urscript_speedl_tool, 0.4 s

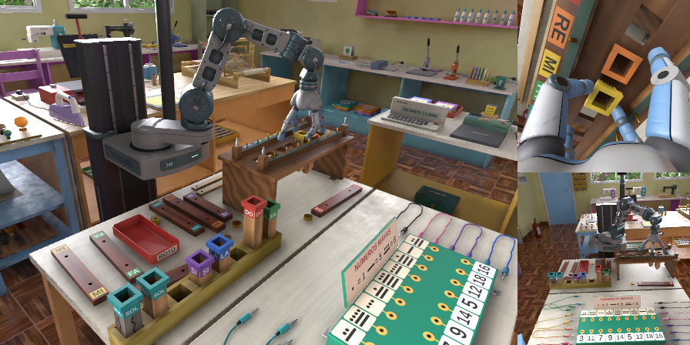R 180 429 1229, -1 100 0, 56 0 -83, 44, tips 0 -33 157, 98 0 156, 0 30 157, -99 0 156. Base. Camera 642, 2 44 90, 100 -5 0

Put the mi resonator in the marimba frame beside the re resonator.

speedl(in_tool([-0.001, 0.000, 0.029, 0.00, 0.00, 0.00]), a=5)
rq_move(208)
set_thumb([0.000, 0.000, 0.000])
set_index([0.000, 0.000, 0.000])
set_middle([0.000, 0.000, 0.000])
set_ring([0.000, 0.000, 0.000])
set_base([0.000, 0.000, 0.000])
